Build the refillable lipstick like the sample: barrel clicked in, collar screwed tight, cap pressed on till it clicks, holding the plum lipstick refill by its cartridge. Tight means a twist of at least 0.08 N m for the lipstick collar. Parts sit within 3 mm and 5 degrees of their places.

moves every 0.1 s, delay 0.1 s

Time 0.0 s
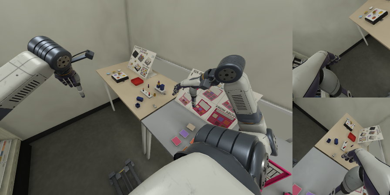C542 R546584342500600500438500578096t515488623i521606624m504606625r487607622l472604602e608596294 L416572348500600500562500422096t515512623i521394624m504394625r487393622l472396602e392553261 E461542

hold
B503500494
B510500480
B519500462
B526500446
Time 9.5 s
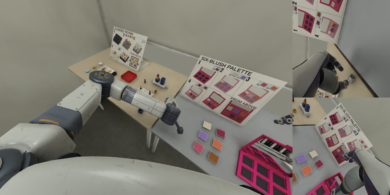C552 R613580272500600500516500599096t515488623i521606624m504606625r487607622l472604602e619592194 L528635336465582545420500439016t515475625i515433625m506456575r490460566l478461560e449575328 E509552

L490520510
L493516510
L495512507
hold
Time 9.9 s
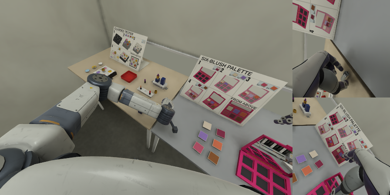C552 R613580272500600500516500599096t515488623i521606624m504606625r487607622l472604602e619592193 L525643340465582546420500439016t515475625i515433625m506456575r490460566l478461560e446578327 E509552

hold
L500500500
Lt500493500i500504501
hold
Lt500493500i500505500
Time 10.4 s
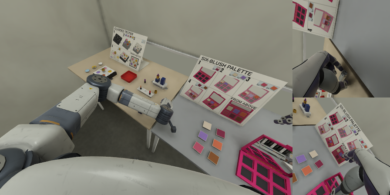C552 R613580272500600500516500599096t515488623i521606624m504606625r487607622l472604602e619592193 L524644341465582546420500439014t515474625i515433625m506456575r490460566l478461560e445579327 E509552

Lt501494500i501508500
Lt501495500
Lt501497499i501504499
Lt501493497i501508496m500500498r500500498l501499499
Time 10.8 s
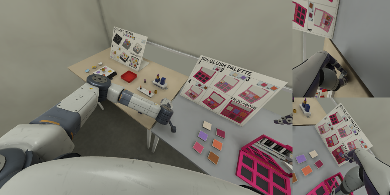C552 R613580272500600500516500599096t515488623i521606624m504606625r487607622l472604602e619592194 L524644341465582546420500439005t515467625i515438627m506456574r490460566l478461560e445579327 E509552

Lt501488496i502512495m500500497r500500497l501500497
Lt501490497i501509497m500500497
Lt500494498i500505499m500500497r500500497l501500497
Lm500500497r500500497
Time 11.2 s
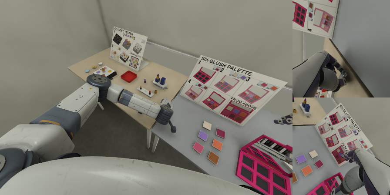C552 R613580272500600500516500599096t515488623i521606624m504606625r487607622l472604602e619592193 L524644341465582546420500439005t515467624i516439625m506456572r490460564l479461557e445579327 E509552

Li501506498m500500497l500500498
Lm500500497r500499497l500499498
L500499500499500499500
L499493500497499497500
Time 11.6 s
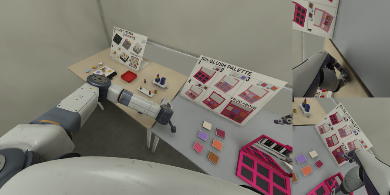C552 R613580272500600500516500599096t515488623i521606624m504606625r487607622l472604602e619592193 L524644341465582546420500439005t515467624i515439625m506456569r490460561l479461555e445579327 E509552

L498487501494498495500
L494483501490498492500e478489503
L489483501486497489500
L485485500485497487500
